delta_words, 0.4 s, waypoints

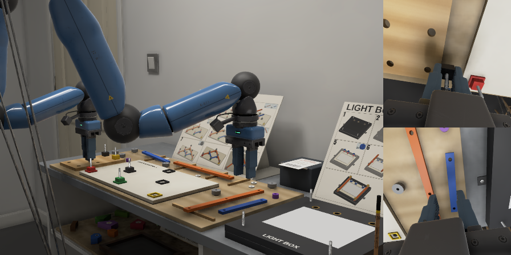R 134 315 1192, 0 100 0, 65 0 -76, 32. L -359 353 1592, 0 100 1, 65 1 -76, 21. Base. Camera 1248, 0 16 99, 100 1 0

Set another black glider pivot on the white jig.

R right 0 open 1 L right 158 up 3 near 50 tipaway 0 close 21 B500500500
